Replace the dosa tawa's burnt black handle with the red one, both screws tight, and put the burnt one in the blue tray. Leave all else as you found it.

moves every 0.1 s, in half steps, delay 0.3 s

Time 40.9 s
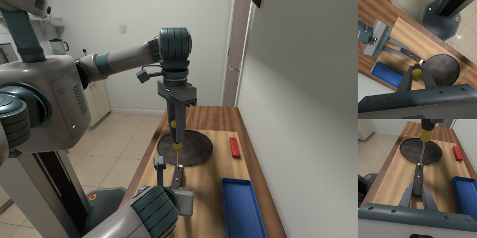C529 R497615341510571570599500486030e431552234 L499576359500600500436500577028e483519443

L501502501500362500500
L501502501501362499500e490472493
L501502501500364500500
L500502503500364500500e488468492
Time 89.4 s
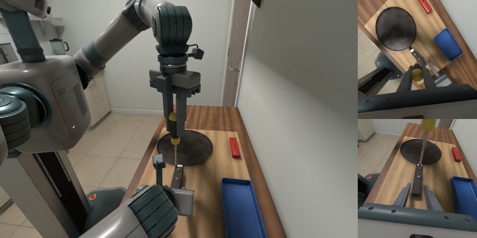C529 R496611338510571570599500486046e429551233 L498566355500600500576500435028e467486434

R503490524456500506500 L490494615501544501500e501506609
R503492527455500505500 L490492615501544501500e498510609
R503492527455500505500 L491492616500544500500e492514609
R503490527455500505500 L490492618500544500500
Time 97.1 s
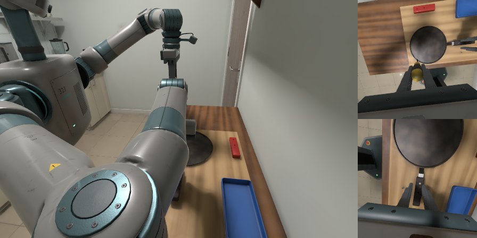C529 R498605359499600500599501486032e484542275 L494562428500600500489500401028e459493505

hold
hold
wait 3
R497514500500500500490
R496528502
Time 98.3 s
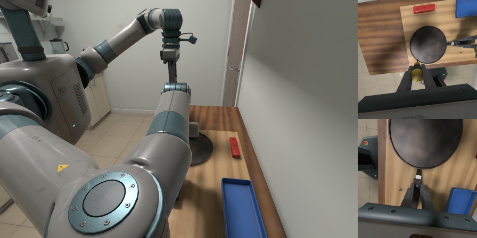C529 R499609359500600500599500486022e485544276 L494562428500600500489500401028e459493505

hold
hold
hold
hold
R499498501500500500478
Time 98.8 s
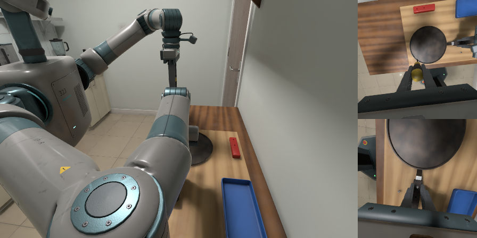C529 R499612359500600500599500486022e485545276 L494562428500600500489500401028e458494505

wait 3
R497494500
R497488500
R497486500
hold
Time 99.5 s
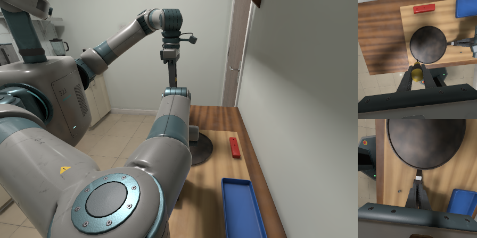C529 R499612360500600500599500486008e485545276 L494562428500600500489500401028e458494505

R499494501
hold
hold
R497498500
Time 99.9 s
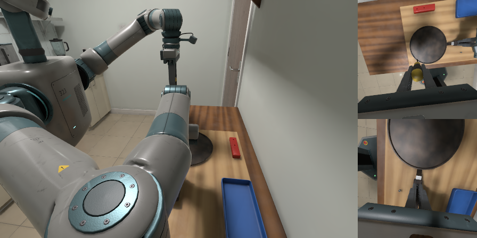C529 R499610359500600500599500486008e485544276 L494562428500600500489500401028e458494505

R492490500
R482474502
R465468506
R445476507
R430490509
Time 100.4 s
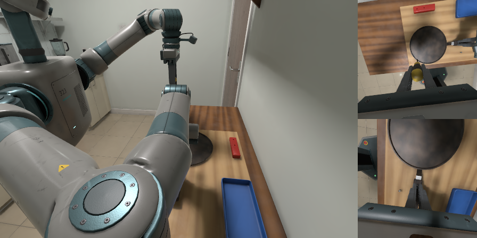C529 R499610360500600500599500486008e485544276 L494562428500600500489500401028e458494505

R425500510
R435516509
R456538506
R476554503
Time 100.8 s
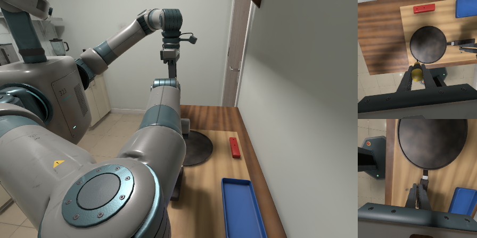C529 R491606361500600500599500486008e485541276 L494562428500600500489500401028e458494505

R490560502
R496552502e500530500
R497538500
R497522500
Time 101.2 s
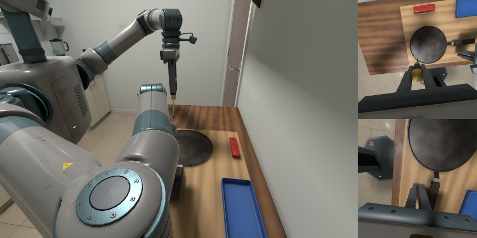C529 R482611362500600500599500486008e486545278 L494562428500600500489500401028e458494505

hold
hold
hold
hold
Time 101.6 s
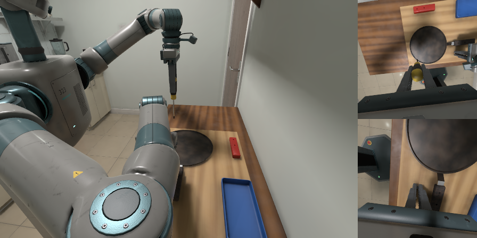C529 R482619362500600500599500486008e486550278 L494562428500600500489500401028e459493505

hold
R500500500
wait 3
R500500500499500499538
hold
hold
R497498500
R497484500
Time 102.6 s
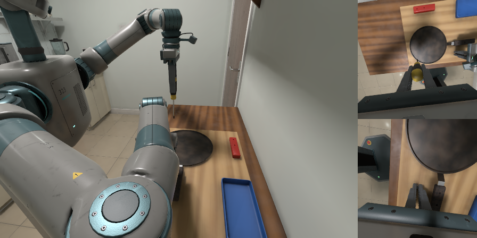C529 R482620362500600500599500486016e486550277 L494562428500600500489500401028e459493505

R497460500
R504436493
R516424477
R529436456
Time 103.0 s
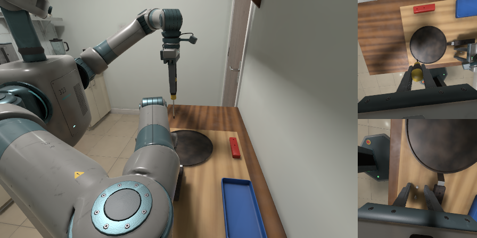C529 R482619362500600499599500486046e486550278 L494562428500600500489500401028e459493505

R541460437
R546484429 L497498500
R546496431500500500500e455496445
R540500442e463502455
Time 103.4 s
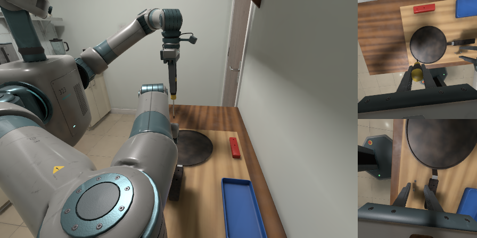C529 R485608358500600500599500486046e483543274 L494562428500600500489500401028e459493505

R532498453e472502469
R523498466e479502475
R515500478
R509498487
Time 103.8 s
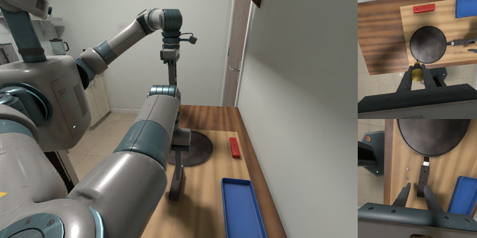C529 R493606346500600500599500486046e475542264 L494562428500600500489500401028e458494505

hold
hold
hold
hold
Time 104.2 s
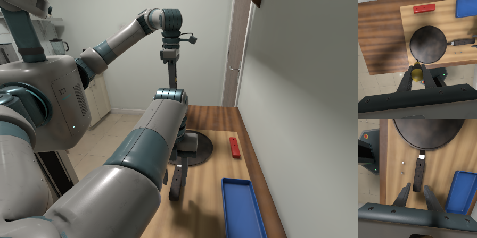C529 R497606341500600500599500486046e472542260 L494562428500600500489500401028e458493505

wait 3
R496524502500500500503
R494550503
R494562503
R497552503
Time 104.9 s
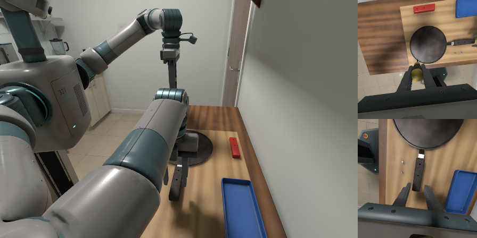C529 R497606341500600500599500486047e472542260 L494562428500600500489500401028e458493505

R497532503
hold
hold
hold
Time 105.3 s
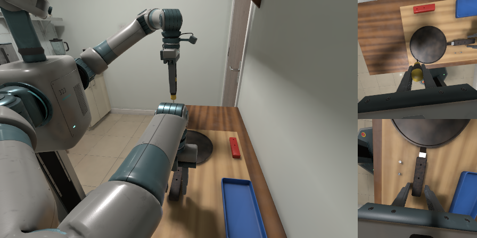C529 R497616341500600500599500486049e472547260 L494562428500600500489500401028e458493505

R499498501500500500460
R499498501500500500460
R499498501500500500460
R497498500500500500490
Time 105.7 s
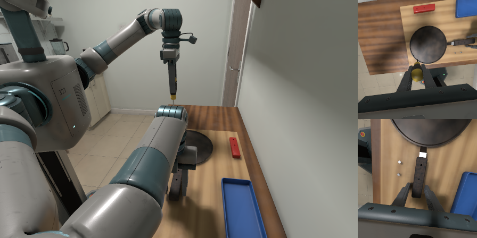C529 R497617341500600500599500486049e472548260 L494562428500600500489500401028e458493505

R497498497500500500490
R495498476500500500490
R491498451
R488498433
R487498426
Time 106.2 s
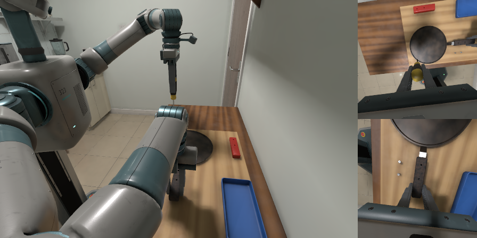C529 R497617341500600500599500486031e472548260 L494562428500600500489500401028e458493505

R488496424
R488496424
R490496425e437492456
R498492428e443488462
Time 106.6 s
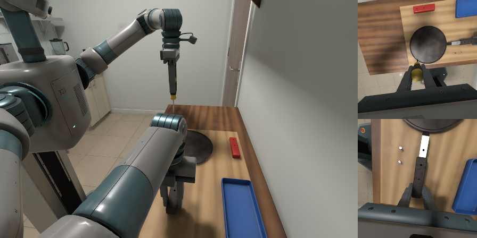C529 R495618329500600500599500486031e463548252 L494562428500600500489500401028e458493505

R530476441
R566458457
R594448477
R607450492499500499500
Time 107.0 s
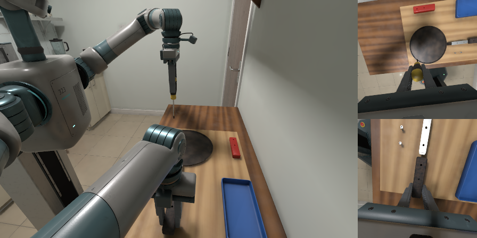C529 R494617315500600500599500486031e452547244 L494562428500600500489500401028e459493506

R612466510
R614482523
R612492532e578496563
R608496533e574496565
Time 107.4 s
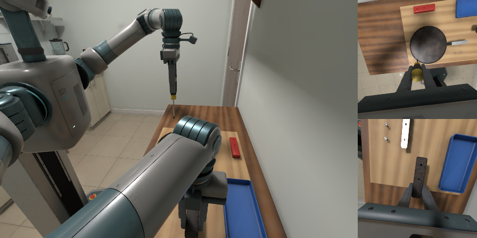C529 R511609311499600500599501486031e455545246 L494562428500600500489500401028e458493506

R596496531e565496562
R583498527e558500558
R567498521e546498550
R552496517
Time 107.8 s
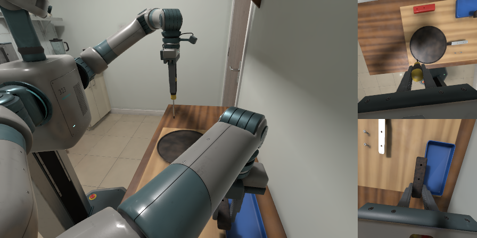C529 R531608316499600500599501486031e468544256 L494562428500600500489500401028e459493505

R536498514
R522496509
R512498505
hold
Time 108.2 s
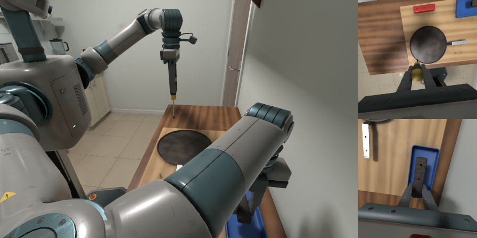C529 R543608319499600500599501486031e477543265 L494562428500600500489500401028e458493505

hold
hold
hold
hold
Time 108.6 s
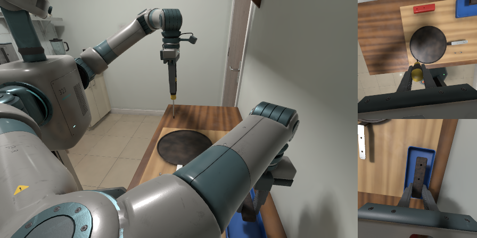C529 R545608320500600500599500486031e478543267 L494562428500600500489500401028e458493505

hold
hold
R496496502
R496494502
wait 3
R497518503
R497540503
R494556503
R496554502
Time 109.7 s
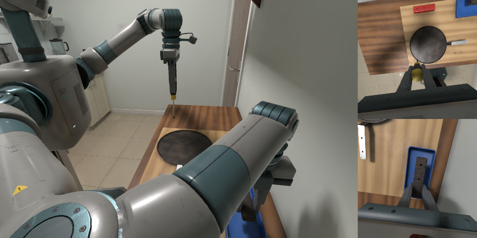C529 R545608320500600500599500486031e478543267 L494562428500600500489500401028e458493505

R496544502
R497532500
hold
R499504501
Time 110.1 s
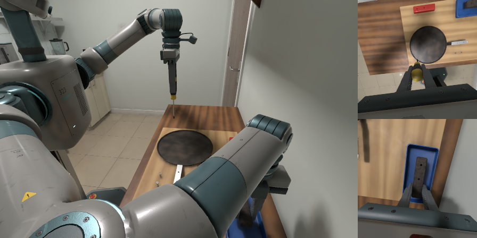C529 R545616320500600500599500486031e478547267 L494562428500600500489500401028e458493505

hold
hold
R497498503500500500515
hold
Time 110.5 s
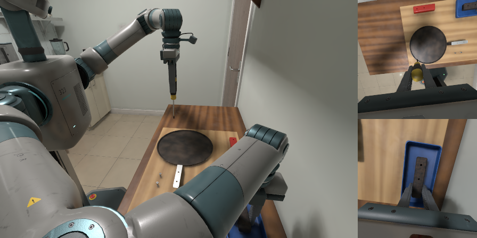C529 R545621320500600500599500486031e478549267 L494562428500600500489500401028e458493505

hold
hold
R497482500
R497456500
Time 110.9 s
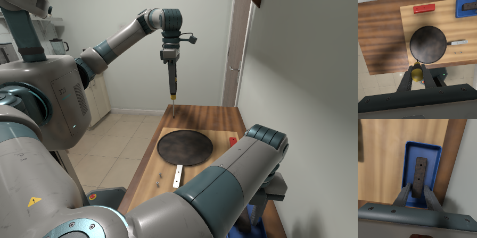C529 R545621320500600500599500486046e478549267 L494562428500600500489500401028e458493505

R501430511
R506416532
R511428562
R520456591
R523482611
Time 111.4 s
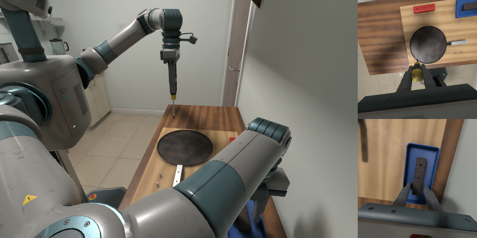C529 R545615320500600500599500486046e478547267 L494562428500600500489500401028e458493505

R525494618e555492591
R524498619
R524498619
R524500619
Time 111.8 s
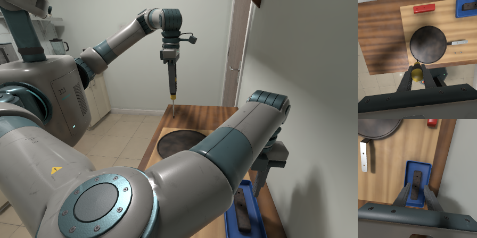C529 R548606334500600500599500486046e486543277 L494562428500600500489500401028e458493505

R524500619
R524500616
R522500615
R520500608
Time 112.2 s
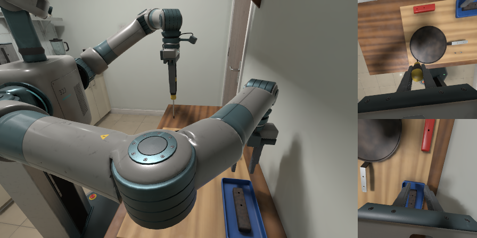C529 R553606355499600500599501486046e494542294 L494562428500600500489500401028e458493505

R519502598
R514506583
R509510568
R505510551
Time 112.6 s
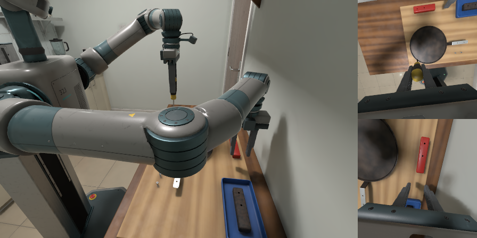C529 R558607376499600500599501486046e500542313 L494562429500600500489500401028e458493505

R504506537
R501502523
hold
hold
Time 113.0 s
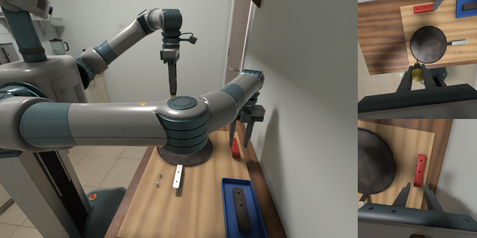C529 R560608389499600500599501486046e502543327 L494562429500600500489500401028e458493505

hold
R499498499
hold
hold
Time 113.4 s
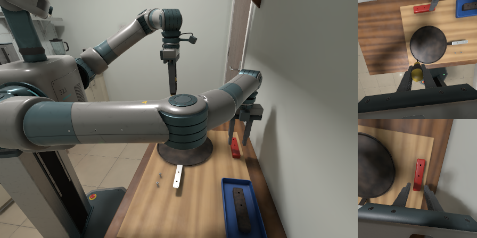C529 R560609392500600500599500486046e502543330 L494562429500600500489500401028e458493505

hold
hold
hold
R497498497
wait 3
R499518499
R499540499
R499554499
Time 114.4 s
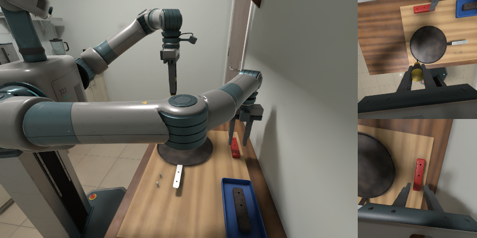C529 R560609392500600500599500486046e502543329 L494562429500600500489500401028e458493505

R499554499
R499542499
R497530500
R497516500
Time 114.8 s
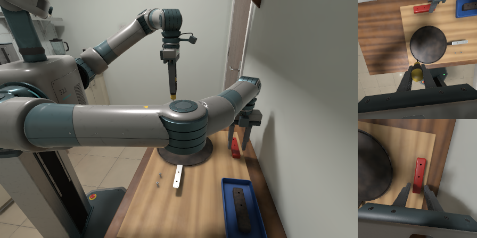C529 R560616392500600500599500486046e503547329 L494562429500600500489500401028e458493505

hold
R499500499
hold
hold
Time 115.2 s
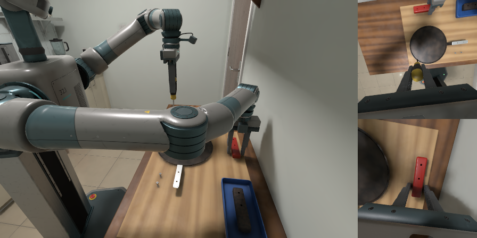C529 R561621392500600500599500486046e502550330 L494562429500600500489500401028e458493505

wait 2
R497498500500500500460
R497498500500500500460
R497498500500500500460
R499498499501500499490
R497482497501500499490
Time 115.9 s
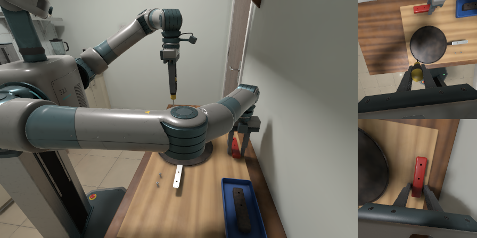C529 R561622392500600500599500486032e502550330 L494562429500600500489500401028e458493505

R497454497500500500490
R491428489
R476414473
R459428447
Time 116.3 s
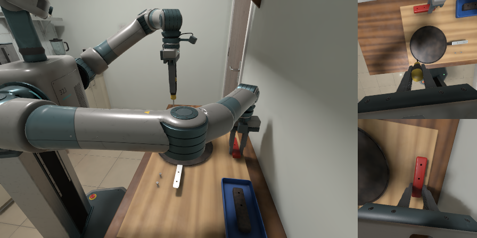C529 R561621392500600500599500486031e502550329 L494562429500600500489500401028e458493505

R444456422500500500500
R432484405
R426496397
R423500397
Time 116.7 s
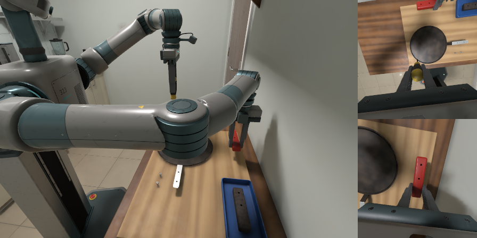C529 R556607386501600500599499486031e502543322 L494562429500600500489500401028e458493506

R423500397
R425500399
R425498399e447498392
R425500399
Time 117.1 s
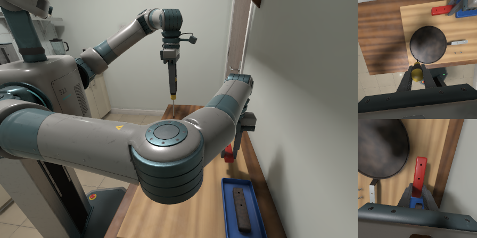C529 R544607368501600500599499486031e497543300 L494562428500600500489500401028e458493506

R425498399
R425500399
R425500399
R425500399
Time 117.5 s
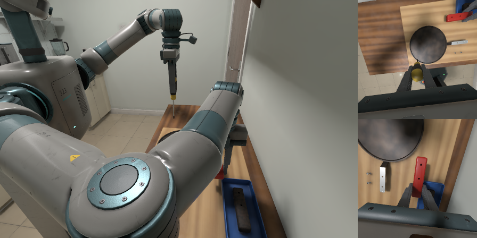C529 R531607350501600500599499486031e487543280 L494562428500600500489500401028e458494506

R425500399
R423502403
R422506410
R420516430e421504438
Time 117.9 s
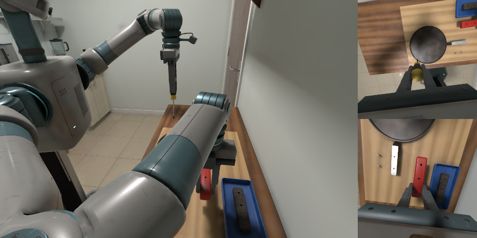C529 R518607332501600500599499486031e474543262 L494562428500600500489500401028e458494505

R423530460
R430538485
R441538500
R455530505
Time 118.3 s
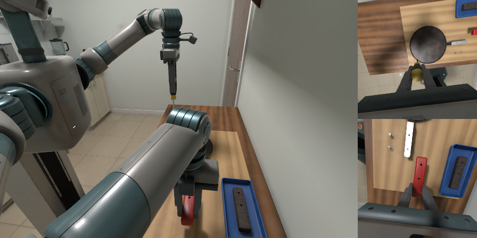C529 R504609317501600500599499486031e458545248 L494562428500600500489500401028e458494505

R468520506
R480512504
R489504503
hold
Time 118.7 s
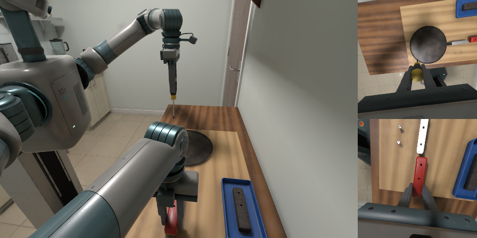C529 R495616316500600500599500486031e452547244 L494562428500600500489500401028e459493506

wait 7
R499498504
hold
hold
R499496501
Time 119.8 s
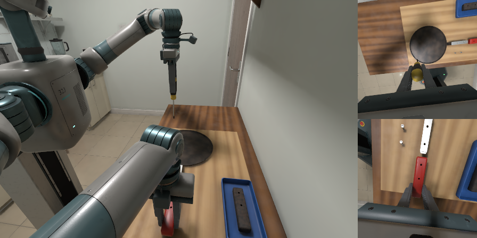C529 R493617316500600500599500486031e451547243 L494562428500600500489500401028e459493505

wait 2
R499496504
R500496508500502500500
R501496511
R501498514
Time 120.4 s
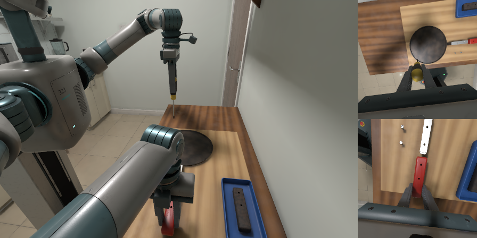C529 R493617317500600500599500486031e451547243 L494562428500600500489500401028e459493505

R499498516
R499498516
R498496514
R501496514
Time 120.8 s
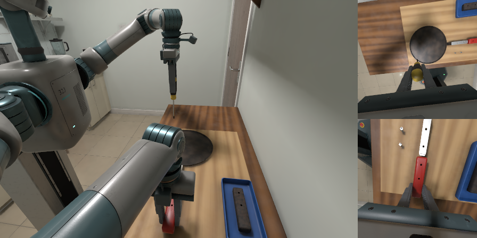C529 R494617318500600500599500486031e453548244 L494562428500600500489500401028e459493505

R501498514
R501498514
R499498513
hold
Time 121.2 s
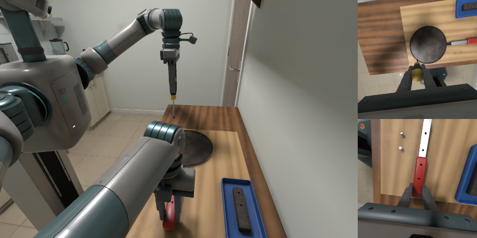C529 R494617321500600500599500486031e455548246 L494562428500600500489500401028e459493505

hold
hold
R501496523
R503496544
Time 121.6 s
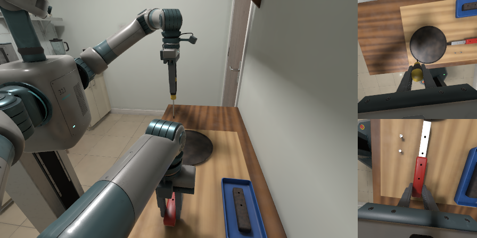C529 R494617323500600500599500486031e456548247 L494562428500600500489500401028e459493505

R506496559e553500540
R507498563e553496540
R507498561
R505498556
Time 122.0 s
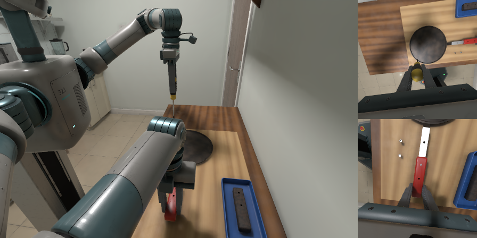C529 R495617327500600500599500485031e459548249 L494562428500600500489500401028e458493505

R504498547
R503498535
R501498520
hold
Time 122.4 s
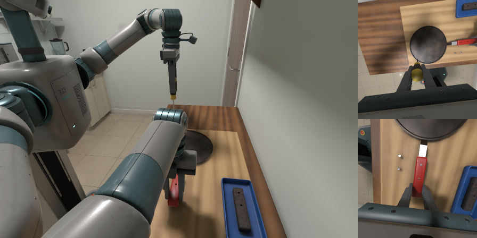C529 R496617337500600500599500486031e468548256 L494562428500600500489500401028e459493505

hold
hold
hold
hold
hold
